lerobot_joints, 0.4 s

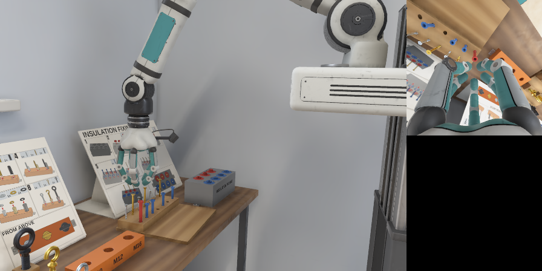R joints -5 53 100 0 27 -64, 582 48 157, 0 0 -100, 35 94 0, 27, tips 0 -21 146, 20 -6 146, 13 17 146, -13 17 146, -21 -7 146. Torso joints 864. Base. Camera 99 858 432, 34 -93 -15, -94 -35 3
{"j1.pos": -5.2, "j2.pos": 52.9, "j3.pos": 100.3, "j4.pos": -0.2, "j5.pos": 26.7, "j6.pos": -64.2, "grip.pos": 17, "thumb_x.pos": 0.0, "thumb_y.pos": -21.3, "thumb_z.pos": 146.0, "index_x.pos": 20.1, "index_y.pos": -6.3, "index_z.pos": 146.3, "middle_x.pos": 12.7, "middle_y.pos": 17.2, "middle_z.pos": 146.3, "ring_x.pos": -12.7, "ring_y.pos": 17.3, "ring_z.pos": 146.4, "little_x.pos": -20.5, "little_y.pos": -6.9, "little_z.pos": 146.3, "t1.pos": 864.2, "forward.pos": 0.0, "left.pos": 0.0, "turn_left.pos": 0.0}

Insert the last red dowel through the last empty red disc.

{"j1.pos": -4.9, "j2.pos": 59.5, "j3.pos": 97.9, "j4.pos": -0.2, "j5.pos": 22.6, "j6.pos": -64.5, "grip.pos": 17, "thumb_x.pos": 0.0, "thumb_y.pos": -21.2, "thumb_z.pos": 146.0, "index_x.pos": 20.6, "index_y.pos": -6.8, "index_z.pos": 146.4, "middle_x.pos": 12.3, "middle_y.pos": 16.8, "middle_z.pos": 146.4, "ring_x.pos": -12.8, "ring_y.pos": 16.9, "ring_z.pos": 146.5, "little_x.pos": -20.4, "little_y.pos": -7.0, "little_z.pos": 146.2, "t1.pos": 864.2, "forward.pos": 0.0, "left.pos": 0.0, "turn_left.pos": 0.0}
